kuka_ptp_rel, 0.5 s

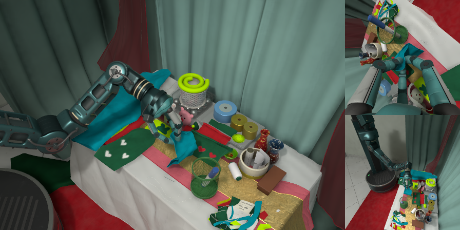R joints -28 44 83 -62 -80 -132, 665 124 133, 47 -32 -82, -65 50 -57, 5, tips 0 -7 152, 11 6 154, -11 6 153. Torso joints 155. Camera 627 -567 891, 3 72 -69, 100 -3 1

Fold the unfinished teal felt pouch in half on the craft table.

PTP_REL {A1 -1.51, A2 -9.81, A3 11.74, A4 -1.83, A5 14.87, A6 -3.52}
GRIP(0.0)
